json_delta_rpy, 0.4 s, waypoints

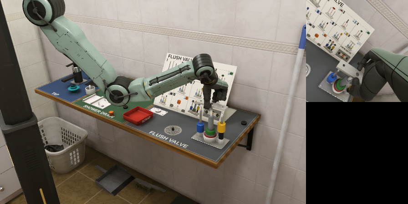R 611 -322 179, 0 0 -100, 95 31 0, 13, tips 23 33 128, 24 78 130, 8 54 78, -14 50 69. Base. Camera -185 -1135 802, 46 75 -47, 84 -55 -6

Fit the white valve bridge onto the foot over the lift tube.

{"arm": {"position": {"x": 1.5, "y": 1.4, "z": -15.2}, "rotation": {"roll": -0.2, "pitch": 0.2, "yaw": -1.6}, "grip": 0.08, "thumb": {"thumb_x": -0.2, "thumb_y": 1.5, "thumb_z": -1.1}, "index": {"index_x": 0.6, "index_y": -4.1, "index_z": -1.4}, "middle": {"middle_x": 0.0, "middle_y": 0.0, "middle_z": -0.1}, "ring": {"ring_x": 0.0, "ring_y": 0.0, "ring_z": -0.1}}}
